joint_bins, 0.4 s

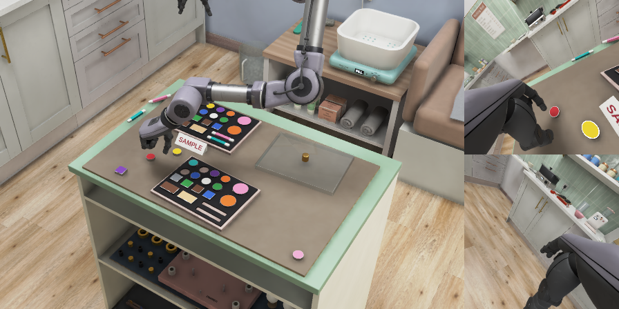R joints 10 8 89 8 -62 0, 544 -327 104, 0 0 -100, 100 0 0, 96, tips 15 -12 123, 26 105 124, 5 106 125, -16 106 122, -40 102 103. L joints -8 34 93 35 -47 -2, 440 465 70, 1 0 -100, -100 5 -1, 22, tips 15 -21 124, 23 -71 126, 5 -43 74, -11 -40 66, -27 -38 60. Torso joints 586. Base. Camera -82 1749 1222, 17 -74 -65, -97 -23 0

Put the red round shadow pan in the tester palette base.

128 128 128 128 128 128 255 128 128 128 128 128 128 128 128 128 128 128 128 128 128 128 154 114 97 142 124 82 58 128 128 128 128 128 128 128 128 128 128 128 128 128 128 128 128 128 128 128
